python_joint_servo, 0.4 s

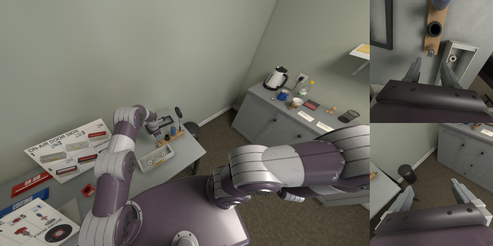R joints 109 2 42 131 96 49 -1, 144 -463 311, 67 -38 -65, -41 -91 10, 94. L joints -16 66 3 75 0 35 126, 533 49 140, 1 0 -100, -94 -33 -1, 48. Torso joints 851. Base. Camera 14 -22 920, 59 -16 -79, -27 -96 0
right.servo_j([1.905, 0.033, 0.740, 2.279, 1.675, 0.858, -0.017])
right.gripper.move(0.094)
left.servo_j([-0.288, 1.148, 0.060, 1.313, -0.008, 0.614, 2.202])
left.gripper.move(0.048)
torso.move(0.851)
base.move(0.000, 0.000, 0.000)

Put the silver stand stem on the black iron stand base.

left.servo_j([-0.303, 1.239, 0.051, 1.225, -0.009, 0.621, 2.214])
